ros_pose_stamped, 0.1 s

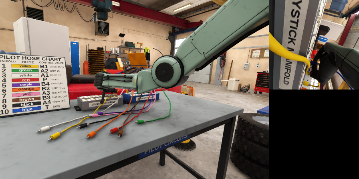R 870 -71 927, 21 -90 -38, 98 19 9, 0, tips 20 42 128, 25 69 130, 8 54 76, -14 51 67. Camera 133 435 1100, 71 -68 -18, -69 -73 4
pose: {position: {x: 0.8700, y: -0.0713, z: 0.9275}, orientation: {x: 0.547, y: 0.624, z: -0.327, w: 0.452}}
gripper: {position: 0.0005}
thumb: {thumb_x: 0.0196, thumb_y: 0.0416, thumb_z: 0.1277}
index: {index_x: 0.0247, index_y: 0.0687, index_z: 0.1301}
middle: {middle_x: 0.0078, middle_y: 0.0538, middle_z: 0.0759}
ring: {ring_x: -0.0135, ring_y: 0.0514, ring_z: 0.0675}

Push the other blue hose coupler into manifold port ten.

pose: {position: {x: 0.8684, y: -0.0741, z: 0.9154}, orientation: {x: 0.556, y: 0.615, z: -0.313, w: 0.463}}
gripper: {position: 0.0000}
thumb: {thumb_x: 0.0248, thumb_y: 0.0643, thumb_z: 0.1157}
index: {index_x: 0.0287, index_y: 0.0475, index_z: 0.1170}
middle: {middle_x: 0.0078, middle_y: 0.0537, middle_z: 0.0759}
ring: {ring_x: -0.0135, ring_y: 0.0514, ring_z: 0.0674}
